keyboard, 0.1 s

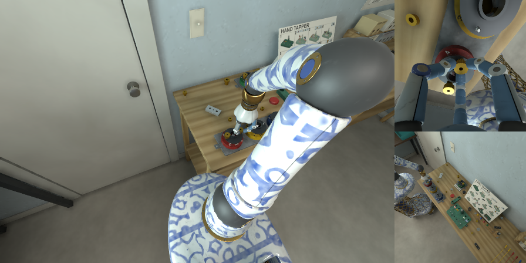R 191 594 430, 1 100 1, 29 0 -96, 19, tips 0 -16 146, 15 10 147, -15 9 147. Base. Head -22 55. Camera 676, 0 82 57, 100 0 0

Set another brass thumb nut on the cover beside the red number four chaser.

> q2 index 1 1 0 middle 0 1 0
